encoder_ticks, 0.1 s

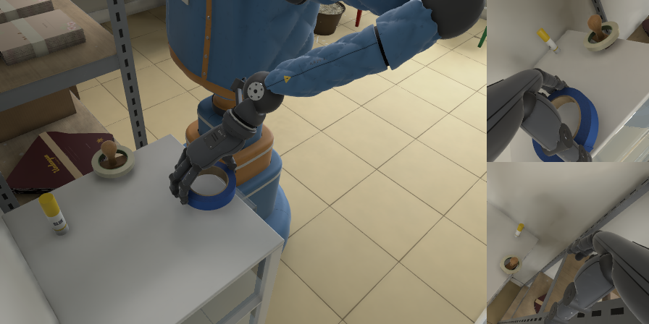R joints 148 5 -96 104 -74 82 -83, 359 69 388, 0 0 -100, 100 0 0, 96, tips 17 -13 122, 29 106 124, 6 107 125, -18 107 121. L joints -15 104 -15 134 33 -31 66, 377 357 46, 0 0 -100, -97 25 0, 96, tips 17 12 121, 29 -105 123, 6 -109 123, -18 -104 121. Torso joints 390. Camera 686 777 633, -49 -50 -72, -75 66 5
3737,2101,957,3227,1206,2980,1103,96,17,-13,122,29,106,124,6,107,125,-18,107,121,1880,3232,1880,3578,2425,1691,2803,96,17,12,121,29,-105,123,6,-109,123,-18,-104,121,390

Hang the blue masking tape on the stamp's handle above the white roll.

3737,2101,957,3226,1206,2980,1103,96,17,-13,122,29,106,124,6,107,125,-18,107,121,1855,3293,1981,3607,2509,1659,2829,88,17,-1,124,28,-96,126,6,-104,124,-18,-100,122,390
